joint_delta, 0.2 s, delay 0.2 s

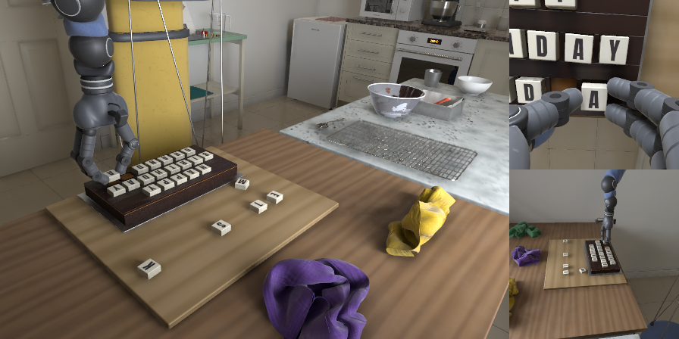R joints 92 57 -135 114 -49 -16 -139, 559 -412 75, 1 0 -100, 17 -99 0, 24, tips 0 -24 176, 15 23 178, -15 23 178. Torso joints 884. Base. Camera 1334 -626 475, -69 56 -46, 61 79 4

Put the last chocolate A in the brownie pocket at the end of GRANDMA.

R470509537494485492491485t500502500i500498500m500499500 T501 B500500500
